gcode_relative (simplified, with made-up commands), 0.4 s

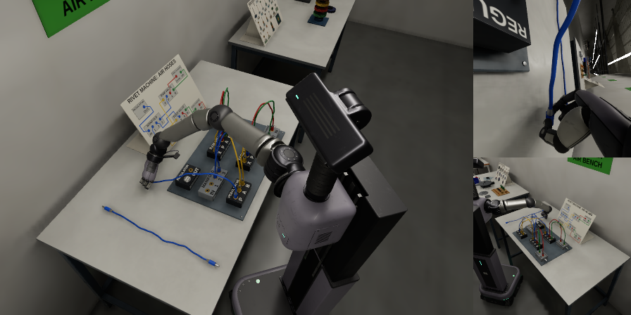R 506 -453 20, 40 -15 -90, 34 94 -1, 2, tips 15 28 90, 15 49 92, 6 36 55, -8 34 49. Base. Camera 417 399 1118, -21 -62 -76, -96 28 4

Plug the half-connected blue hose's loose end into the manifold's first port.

G91 G1 X-19.2 Y27.2 Z52.3 A-5.0 B12.2 C4.7 S0.0
M100 (middle) 0.0 1.0 -0.5
M100 (ring) 0.0 1.0 -0.6
